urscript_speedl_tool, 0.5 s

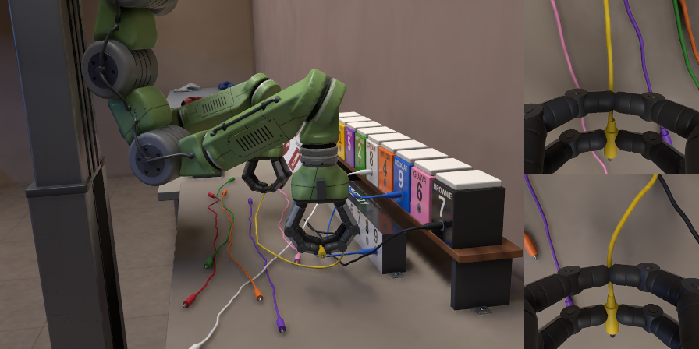R 80 355 878, 0 100 -1, 100 0 -6, 0, tips 18 -7 131, 18 5 132, -18 11 130, -18 -11 130. L -8 391 1380, 0 100 0, -94 0 34, 0, tips 18 7 130, 18 -3 129, -18 -11 130, -18 11 130. Base. Camera 447, -1 24 97, 100 5 0

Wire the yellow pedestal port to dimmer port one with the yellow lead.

speedl(in_tool([0.226, 0.017, -0.055, 0.00, -0.01, -0.65]), a=5) # right
rq_move(255) # right
set_thumb([0.000, 0.004, -0.003]) # right
set_index([0.000, -0.008, -0.008]) # right
set_middle([0.000, -0.008, -0.007]) # right
set_ring([0.000, 0.008, -0.006]) # right
speedl(in_tool([-0.108, -0.044, -0.026, 0.00, -0.01, 0.44]), a=5) # left
rq_move(255) # left
set_thumb([0.001, -0.007, -0.003]) # left
set_index([0.000, 0.006, -0.006]) # left
set_middle([0.000, 0.008, -0.006]) # left
set_ring([0.000, -0.008, -0.007]) # left
set_base([0.000, 0.000, 0.000])
